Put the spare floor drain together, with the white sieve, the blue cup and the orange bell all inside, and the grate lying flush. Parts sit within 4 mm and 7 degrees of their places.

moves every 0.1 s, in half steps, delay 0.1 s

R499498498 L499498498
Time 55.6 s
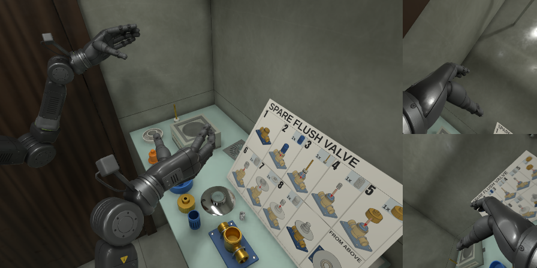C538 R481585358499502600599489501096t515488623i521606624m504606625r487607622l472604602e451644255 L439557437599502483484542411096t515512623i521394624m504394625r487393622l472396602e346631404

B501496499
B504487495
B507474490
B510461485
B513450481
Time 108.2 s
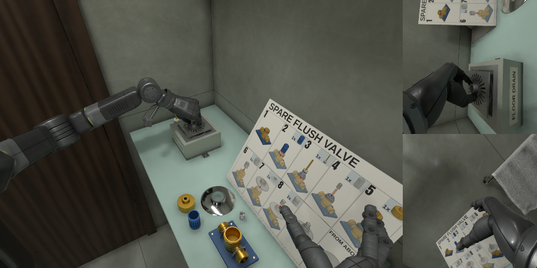C538 R539585305515502599598489486096t515488623i521606624m504606625r487607622l472604602e493644208 L482635438519585548406502534013t515474624i515437626m506455563r490458556l478458551e382606393

L498502493
L498504496
L497506497t502486496r500499500
L498508499
L500508497
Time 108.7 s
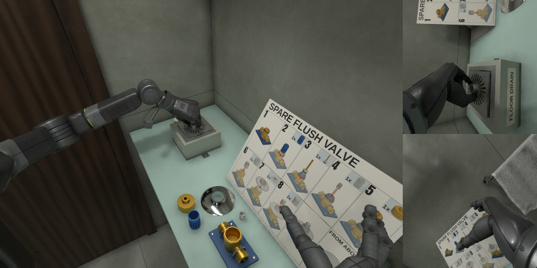C538 R539585305515502599598489486096t515488623i521606624m504606625r487607622l472604602e493644208 L481637437518586548406502533013t515474624i515437626m506455563r490457556l478458551e381607393

L500506497
L500502497
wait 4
L501500498
hold
hold
hold
Lt501492499i501508498
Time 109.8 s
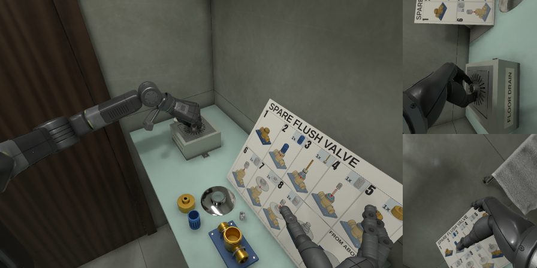C538 R539585305515502599598489486096t515488623i521606624m504606625r487607622l472604602e493644208 L482638437519586548406502533015t515475624i515437626m506455563r490457556l478458551e382608393

L500498497t500499500i500501500
Lt500501500i500499500
Lt500501500i500498500
Lt501502500i500498500
L500496500t501503500i500498500
Lt501506500i500493500m500500502r500502502l500501501
Lt501506500m500502506r500501504l501502505
L500492497t500504500m500501504r500503505l500502503
L500476497m500501508r500501506l501502506
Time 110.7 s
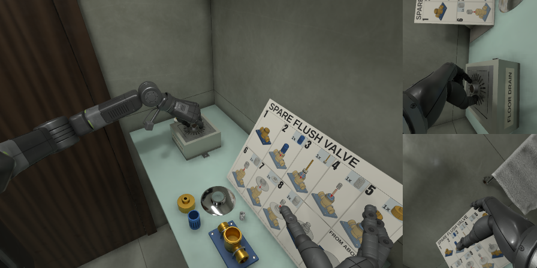C538 R539585305515502599598489486096t515488623i521606624m504606625r487607622l472604602e493644208 L482638437518586548406502533024t515482624i515428626m506456567r490459560l478460554e382608393

L495456493t500499500m500500506
L481438476t500498500m500500502r500499503l501501504
L464434456t500496500m500500502r500500502
L448438437m500500502r500500502
L440448425497500500500l500500501
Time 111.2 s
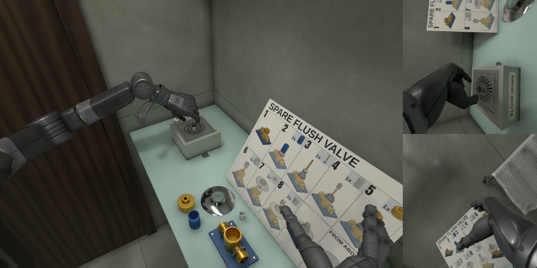C538 R539585305515502599598489486096t515488623i521606624m504606625r487607622l472604602e493644208 L476626431519585549406502533022t515479624i515428626m506457573r490460565l479461559e374603394

L434458417
L434466417
L442472424
L451478434
L462484449
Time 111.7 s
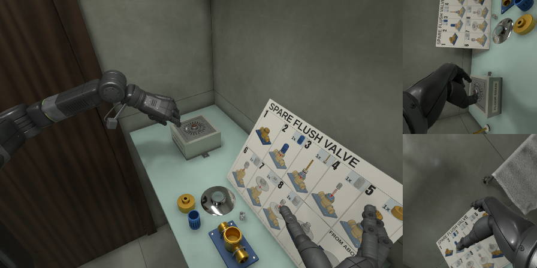C538 R539585305515502599598489486096t515488623i521606624m504606625r487607622l472604602e493644208 L462618413519586548406502533021t515478624i515428626m506457574r490460566l478461560e356594392

L473490464
L486494480
hold
hold
hold
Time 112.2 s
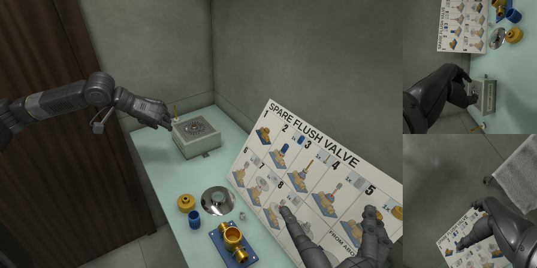C538 R539585305515502599598489486096t515488623i521606624m504606625r487607622l472604602e493644208 L458617408519586548406502533021t515478624i515428626m506457574r490460566l478461560e351589390

hold
hold
L503498500
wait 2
L500498500
hold
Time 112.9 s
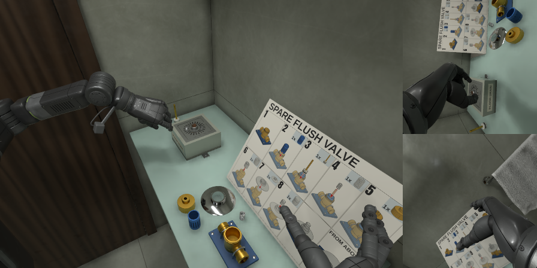C538 R539585305515502599598489486096t515488623i521606624m504606625r487607622l472604602e493644208 L458617408519586547406502533021t515478624i515428626m506457574r490460566l478461560e352590391

hold
hold
hold
hold
hold
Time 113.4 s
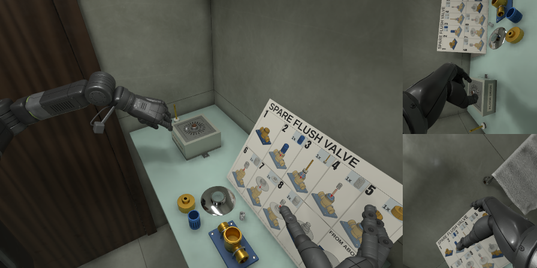C538 R539585305515502599598489486096t515488623i521606624m504606625r487607622l472604602e493644208 L458617408519586547406502533021t515478624i515428626m506457574r490460566l478461560e352590391

done
